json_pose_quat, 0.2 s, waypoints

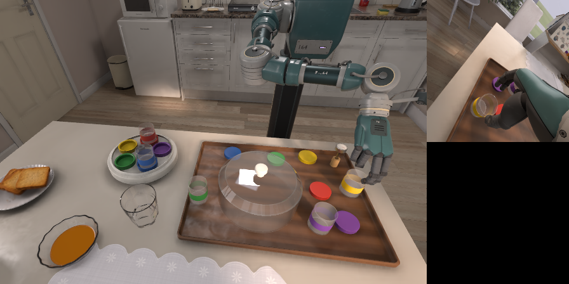R 634 84 105, 0 -2 -100, 100 -6 0, 63, tips 15 7 124, 24 86 125, 7 86 126, -10 40 66, -21 39 60. Base. Camera 1086 -240 529, -76 -12 -63, -14 99 -2
{"arm": {"position": [0.634, 0.084, 0.105], "rotation": [0.007, 0.728, 0.685, -0.005], "gripper": 0.063, "thumb": [0.015, 0.007, 0.124], "index": [0.024, 0.086, 0.125], "middle": [0.007, 0.086, 0.126], "ring": [-0.010, 0.040, 0.066], "little": [-0.021, 0.039, 0.060]}, "base": [0.000, 0.000, 0.000]}

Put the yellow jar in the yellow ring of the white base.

{"arm": {"position": [0.634, 0.084, 0.104], "rotation": [0.007, 0.728, 0.685, -0.004], "gripper": 0.064, "little": [-0.022, 0.039, 0.060]}}
